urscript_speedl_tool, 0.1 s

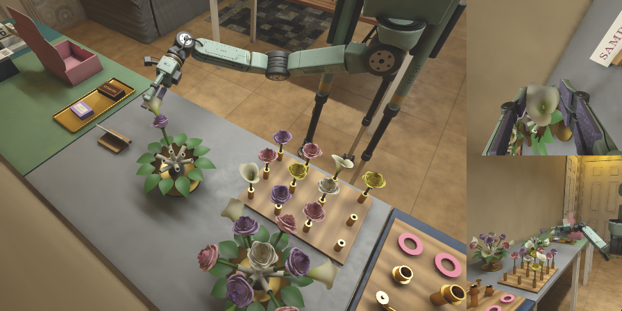R -279 564 662, -37 22 -90, -26 91 33, 47. Base. Camera 737, -2 79 61, 100 3 0

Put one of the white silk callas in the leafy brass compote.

speedl(in_tool([-0.025, 0.000, 0.020, 0.01, -0.04, -0.01]), a=5)
rq_move(159)
set_base([0.000, 0.000, 0.00])
